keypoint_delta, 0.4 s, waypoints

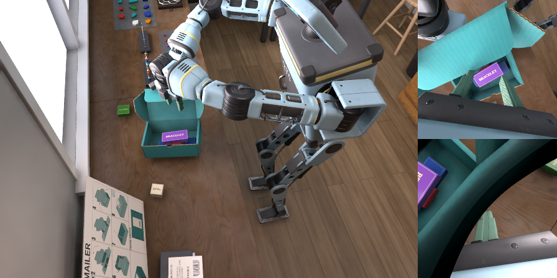R -165 1178 974, -20 93 -30, -79 3 62, 0. L -106 1036 878, 15 99 0, 76 -12 -63, 52. Base. Camera 1252, 2 82 57, 100 -3 0

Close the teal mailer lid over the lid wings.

R499508487505504511499504517 L503511503504501502499500511 B500500500
